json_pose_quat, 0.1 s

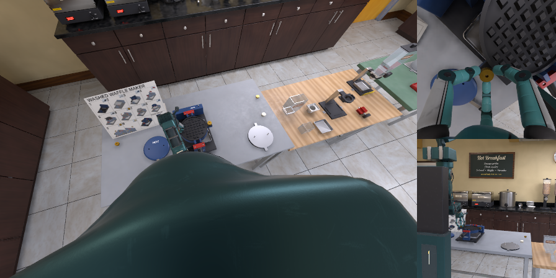R 550 48 132, 0 -15 -99, -95 -30 4, 27, tips 0 -22 151, 20 11 153, -18 10 151. Base. Camera 88 -18 905, 41 -13 -90, -30 -95 0
{"arm": {"position": [0.550, 0.048, 0.132], "rotation": [0.059, 0.805, -0.588, 0.044], "gripper": 0.027, "thumb": [0.000, -0.022, 0.151], "index": [0.020, 0.011, 0.153], "middle": [-0.018, 0.010, 0.151]}, "base": [0.000, 0.000, 0.000]}

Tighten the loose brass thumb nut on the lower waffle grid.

{"arm": {"gripper": 0.031, "thumb": [0.000, -0.024, 0.151], "index": [0.022, 0.013, 0.152], "middle": [-0.018, 0.011, 0.150]}, "base": [0.000, 0.000, 0.001]}
